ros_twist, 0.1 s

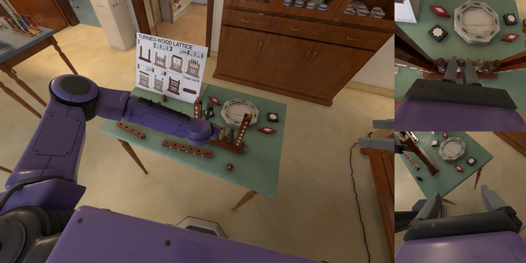R 495 -452 286, 45 54 -71, 76 -65 0, 94. L 551 25 109, 67 -22 -71, -31 -95 -1, 19. Base. Camera 120 14 696, 55 11 -83, 20 -98 0

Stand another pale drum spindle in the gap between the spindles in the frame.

right_twist: {linear: {x: 0.000, y: 0.000, z: 0.000}, angular: {x: 0.00, y: 0.00, z: 0.00}}
right_gripper: {position: 0.094}
left_twist: {linear: {x: 0.003, y: -0.003, z: 0.004}, angular: {x: 0.00, y: 0.00, z: 0.00}}
left_gripper: {position: 0.034}
cmd_vel: {linear: {x: 0.000, y: 0.000}, angular: {z: 0.00}}
